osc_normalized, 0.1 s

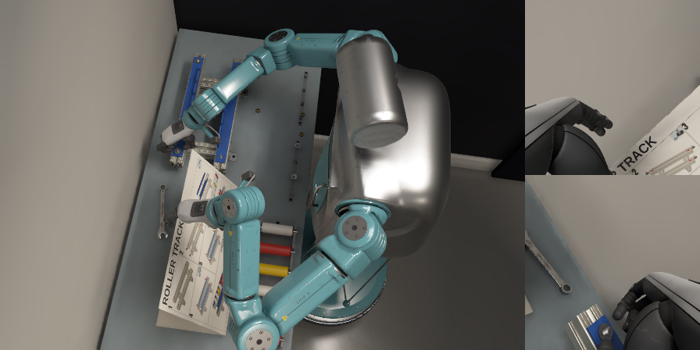R 556 -78 865, 0 0 -100, 93 36 0, 17, tips 17 24 107, 17 69 108, 6 44 74. L 419 236 1142, 0 0 -100, -100 0 0, 96, tips 15 12 123, 21 -106 124, 4 -106 125. Base. Camera 262 657 2365, 2 -42 -91, -99 -14 4

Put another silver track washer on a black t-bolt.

[-0.103, -0.034, 0.069, 0.002, -0.001, 0.105, 0.63, 0.000, 0.000, 0.000, 0.000, 0.000, 0.000, 0.000, 0.000, 0.000, 0.000, 0.000, 0.000, 0.000, 0.000, 0.000, -1.00, 0.000, 0.000, 0.000, 0.000, 0.000, 0.000, 0.000, 0.000, 0.000, 0.000, 0.000, 0.000]
